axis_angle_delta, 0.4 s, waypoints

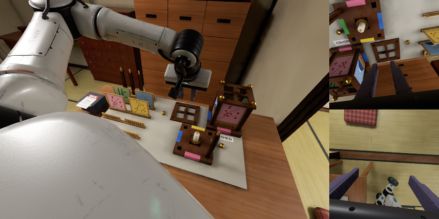R 401 -570 501, 0 0 -100, -91 -41 0, 128. L 483 304 278, 42 22 -88, -46 89 0, 32. Base. Head 46 45. Camera 126 59 624, 49 52 -70, 73 -69 0

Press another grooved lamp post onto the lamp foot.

right position: 0.0 0.0 0.0; rotation: -0.87 -0.19 0.45 0.2
left position: 1.4 14.6 -0.8; rotation: 0.44 -0.88 0.18 1.9
base: 0.0 0.0 0.0
head: -0.2 0.0
